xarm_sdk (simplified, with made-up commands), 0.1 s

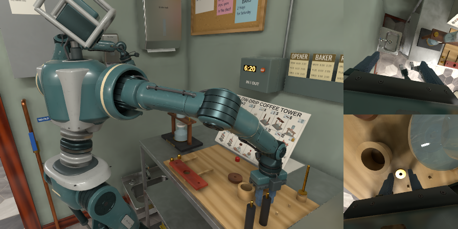R 272 -632 30, 1 0 -100, 77 -64 1, 39. L 511 226 348, 24 -19 -95, -40 -91 8, 110. Base. Camera -385 -722 566, 76 56 -33, 59 -81 -2
right.set_servo_cartesian([272.3, -632.2, 30.1, 179.4, -0.5, 50.3])
right.set_gripper_position(299)
left.set_servo_cartesian([510.8, 226.1, 347.9, 174.9, -17.0, -22.0])
left.set_gripper_position(850)
base.move(0.0, 0.0, 0.0)

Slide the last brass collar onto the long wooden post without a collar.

right.set_servo_cartesian([272.5, -632.3, 24.3, 179.4, -0.4, 50.2])
left.set_servo_cartesian([510.9, 226.0, 347.9, 174.9, -17.0, -22.0])
base.move(0.1, 0.1, 0.0)
